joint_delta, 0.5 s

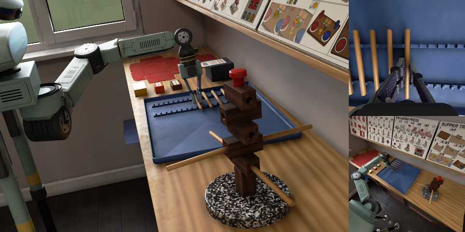R joints -67 106 90 79 64 88 -94, 762 221 29, 5 -18 -98, -99 13 -7, 10. Torso joints 587. Base. Camera 384 -1121 564, 19 90 -39, 96 -26 -13

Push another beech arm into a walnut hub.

R521549475513458540438490 B500500500
